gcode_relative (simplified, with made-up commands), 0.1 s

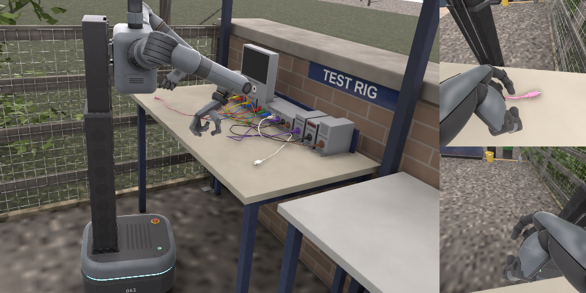R 279 -436 990, 4 -47 -88, -97 19 -15, 18, tips 17 23 108, 26 71 109, 6 44 75, -13 40 67. L 244 434 914, -19 45 -87, 70 69 20, 13, tips 17 -26 108, 26 -67 109, 6 -44 75, -13 -41 66. Base. Camera -25 -1766 1568, 24 88 -41, 97 -23 7

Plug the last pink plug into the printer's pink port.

T1 G91 G1 X0.0 Y0.0 Z0.0 A0.0 B0.0 C0.0 S18.4
T2 G91 G1 X-8.2 Y0.7 Z-11.2 A-0.2 B0.7 C4.0 S13.3
